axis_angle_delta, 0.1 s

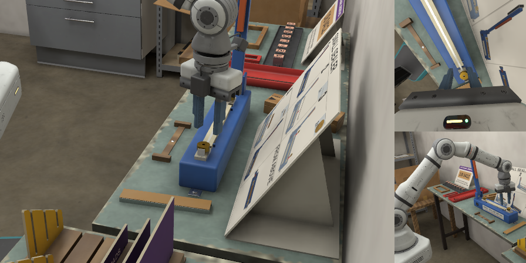R 629 -282 111, 0 0 -100, 76 -65 0, 34. Base. Camera 506 -1198 592, 10 88 -47, 100 -9 4

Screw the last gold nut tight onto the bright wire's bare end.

position: 2.0 5.6 0.4; rotation: 0.00 0.00 1.00 5.0
